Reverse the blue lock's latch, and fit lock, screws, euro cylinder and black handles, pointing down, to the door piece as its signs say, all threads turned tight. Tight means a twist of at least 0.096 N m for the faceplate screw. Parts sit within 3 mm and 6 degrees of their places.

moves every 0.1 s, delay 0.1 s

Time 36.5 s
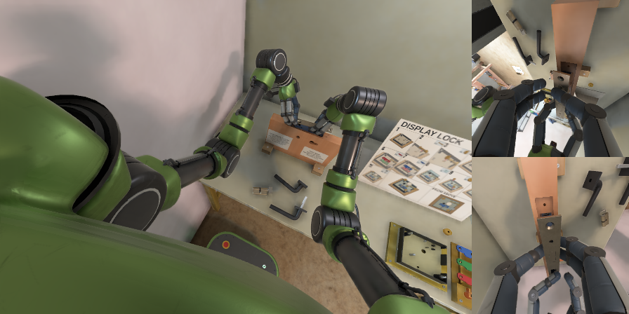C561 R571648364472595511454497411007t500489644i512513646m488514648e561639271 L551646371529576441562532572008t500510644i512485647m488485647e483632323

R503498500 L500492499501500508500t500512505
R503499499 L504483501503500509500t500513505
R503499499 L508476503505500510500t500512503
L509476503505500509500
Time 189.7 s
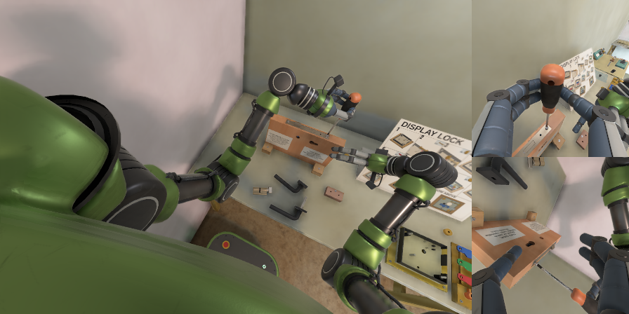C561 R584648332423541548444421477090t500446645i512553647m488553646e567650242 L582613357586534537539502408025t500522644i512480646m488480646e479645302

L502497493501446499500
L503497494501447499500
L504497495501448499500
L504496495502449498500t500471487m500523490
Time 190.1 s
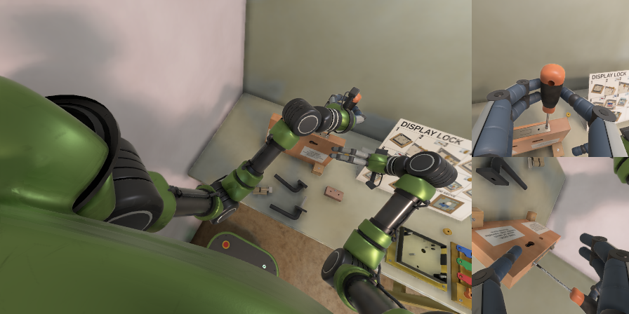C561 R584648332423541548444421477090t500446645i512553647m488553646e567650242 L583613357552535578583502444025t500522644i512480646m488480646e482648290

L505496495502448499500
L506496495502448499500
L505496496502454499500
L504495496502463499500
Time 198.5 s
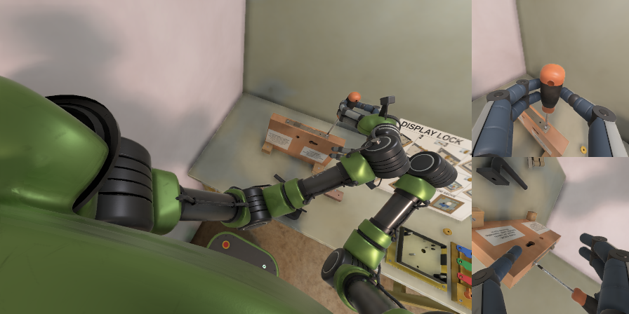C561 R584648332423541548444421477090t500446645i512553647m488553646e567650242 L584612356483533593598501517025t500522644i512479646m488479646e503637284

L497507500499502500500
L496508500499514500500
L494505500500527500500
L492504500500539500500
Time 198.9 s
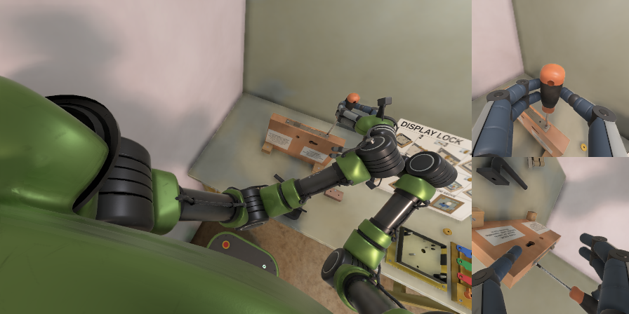C561 R584648332423541548444421477090t500446645i512553647m488553646e567650243 L584614357494534594600501506025t500522644i512479645m488479646e499640284

L490504501500546500500
L490504502500549500500
L491504502500550500500
L492503503500551500500
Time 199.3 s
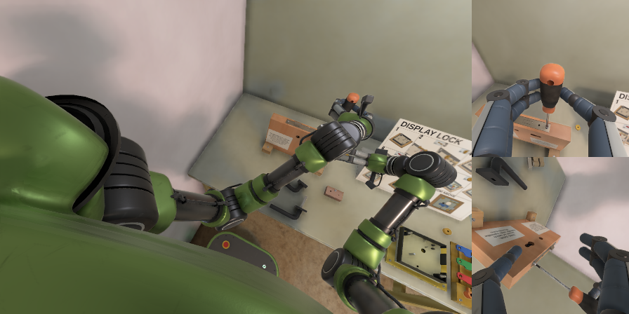C561 R584648332423541548444421477090t500446645i512553647m488553646e568650243 L583614357539534585591502458025t500521644i512479646m488480646e484647288

L493504503500552500500
L494504505500556500500
L494503506500558500500
L494503507500556500500
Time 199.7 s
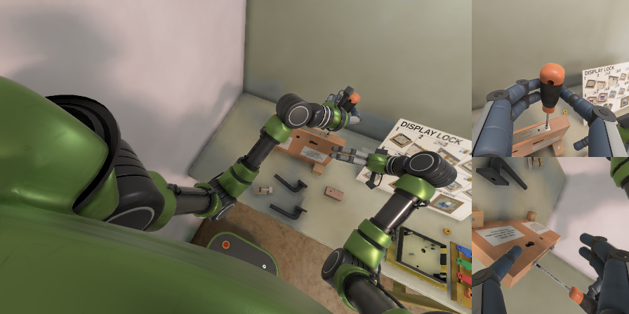C561 R584648333423541548444421477090t500446645i512553647m488553646e568650243 L583614358580534550553502415025t500521644i512479646m488479646e479647299

L494501506500549499500
L495497504499534499500
L496494501499515500500
L499494497500489500500
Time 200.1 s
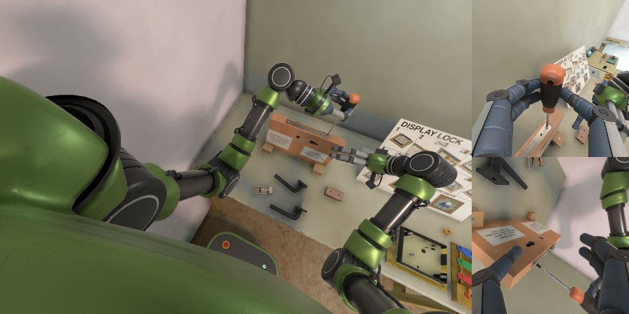C561 R584648332423541548444421477090t500446645i512553647m488553646e567650242 L582613358593534513513501401025t500521644i512479646m488479646e481640311

L501495493501467500500
L502497490501453500500
L501497490501447500500
L502497492501446499500
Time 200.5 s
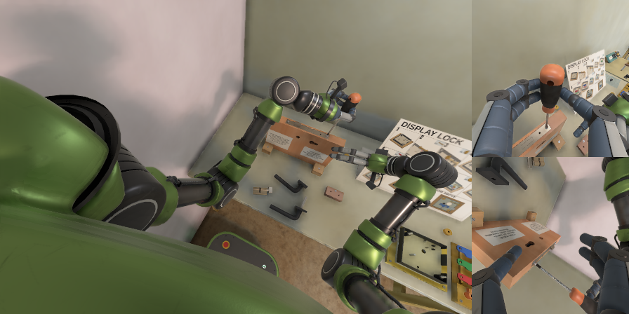C561 R584648332423541548444421477090t500446645i512553647m488553646e567650242 L583613357580535549552502415025t500521644i512479646m488479646e479646299

L502496494501447498500
L503496495501448498500
L504496495501449498500
L505496495501448499500
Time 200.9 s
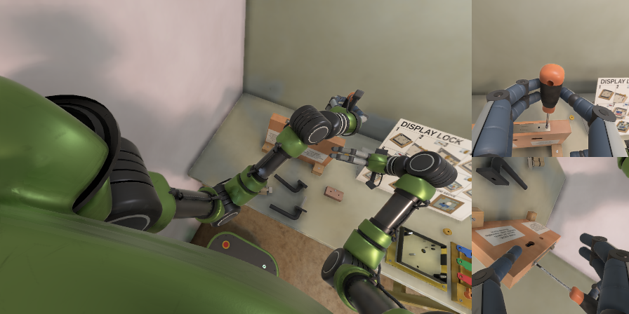C561 R584648332423541548444421477090t500446645i512553647m488553646e567650242 L583613357540535584590502456025t500521644i512479646m488479646e484647288

L506496495502448499500
L506496496502454499500
L504496496502462499500
L502496497501476499500
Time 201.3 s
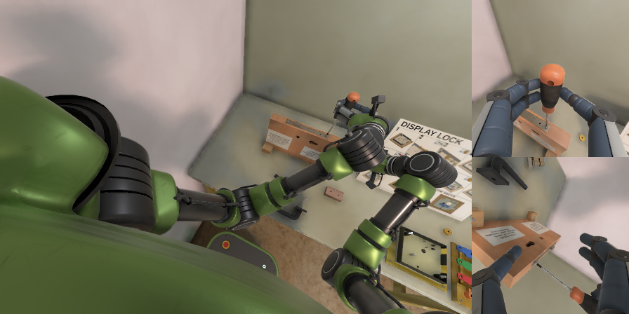C561 R584648332423541548444421477090t500446645i512553647m488553646e567650242 L584613357494534594600502506025t500521644i512479646m488479646e499640285

L500496498501487499500
L498497499
hold
hold
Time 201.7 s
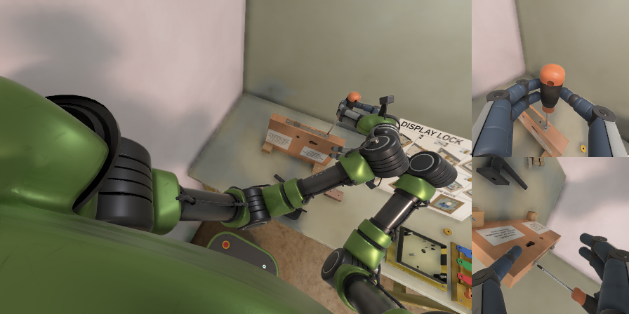C561 R584648332423541548444421477090t500446645i512553647m488553646e567650242 L584612356484534593599501517025t500521644i512479646m488479646e503637284

hold
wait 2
L498500499
L498504499
L498507499499502500500
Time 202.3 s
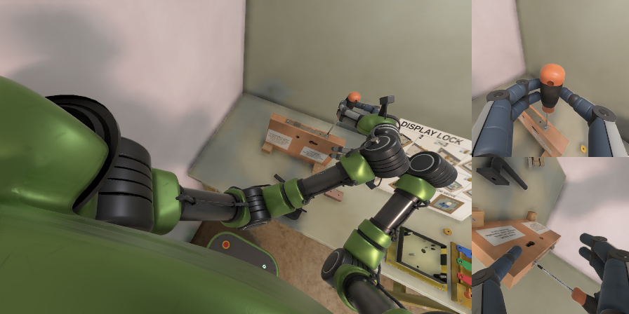C561 R584648332423541548444421477090t500446645i512553647m488553646e567650242 L584612356484534593599501517025t500521644i512479646m488479646e503637284

L496507500499513500500
L494505500500527501500
L492504500500539501500
L490504501500546500500
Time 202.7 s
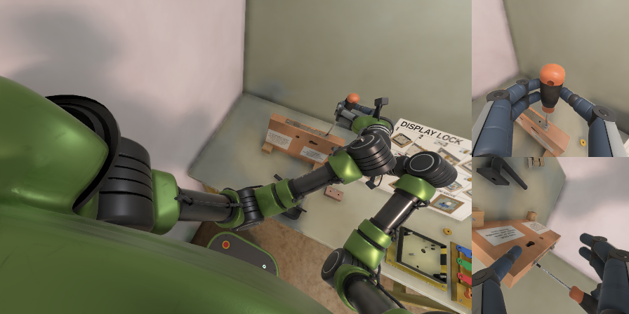C561 R584648332423541548444421477090t500446645i512553647m488553646e567650243 L583614357504534594600502495025t500521644i512479646m488479646e495643285

L490504502500549500500
L491504503500550500500
L492504503500550500500
L493504504500552500500
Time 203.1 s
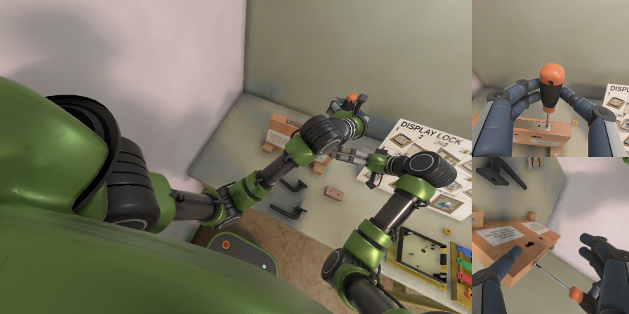C561 R584648332423541548444421477090t500446645i512553647m488553646e568650243 L583614357550534579584502446025t500521644i512479646m488479646e481648289

L494504505500556500500
L494503506500558500500
L494503507500556500500
L494501507499549499500
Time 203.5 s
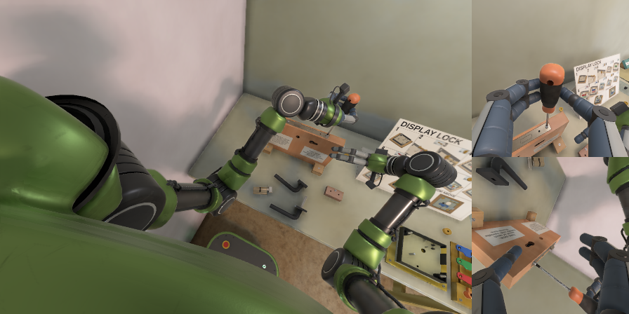C561 R584648332423541548443421477090t500446645i512553647m488553646e568650243 L583614358586534538539502408025t500521644i512479646m488479646e480645303

L495497505499534499500
L496494501499515500500
L499494497500489501500
L501495492501467501500
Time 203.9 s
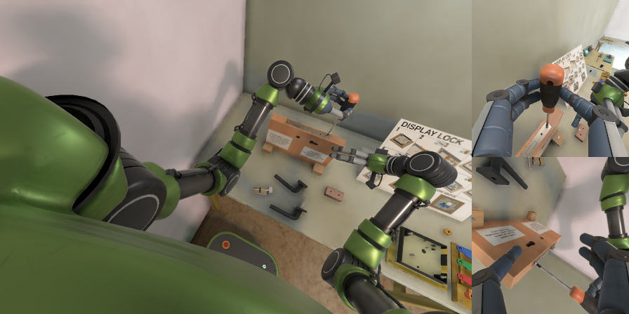C561 R584648332423541548444421477090t500446645i512553647m488553646e567650242 L581613358593534516516501401025t500521644i512479646m488479646e481641310

L502496490501453500500
L501497490501447499500
L501497492501446499500
L502497494501446498500
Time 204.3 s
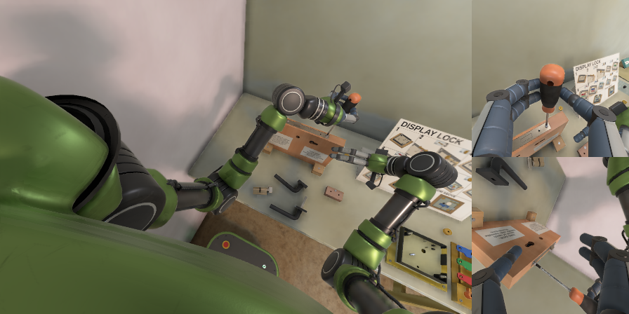C561 R584648332423541548444421477090t500446645i512553647m488553646e567650242 L583613357571536561564502423025t500521644i512479646m488479646e479647295

L504497495501447498500
L505496495501448498500
L506496495502447499500
L506496495502448499500
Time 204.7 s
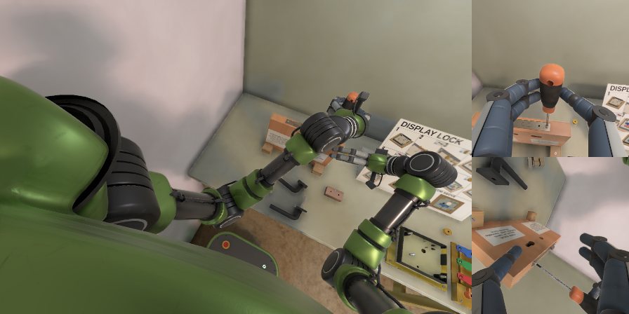C561 R584648332423541548444421477090t500446645i512553647m488553646e567650242 L583613357527536589595502470025t500521644i512479646m488479646e488646287

L505496495502454499500
L504496496502464499500
L502496497501477499500
hold
